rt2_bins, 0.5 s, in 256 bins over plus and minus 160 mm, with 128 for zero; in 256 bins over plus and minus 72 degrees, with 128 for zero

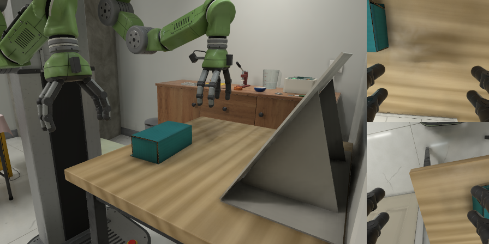R 352 -143 112, 17 -1 -98, 5 100 0, 110, tips 19 -63 147, 18 63 147, -18 63 147, -18 -63 147. L 467 241 126, 0 0 -100, -18 98 0, 110, tips 19 63 146, 18 -63 146, -18 -63 147, -18 63 147. Base. Camera 891 -385 262, -64 72 -27, 75 66 1

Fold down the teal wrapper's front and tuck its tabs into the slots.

1 128 128 128 128 128 128 32 128 128 128 128 128 128 128 128 128 128 128 128 128 128 128 128 128 128 31 128 128 128 128 128 128 128 128 128 128 128 128 128 128 128
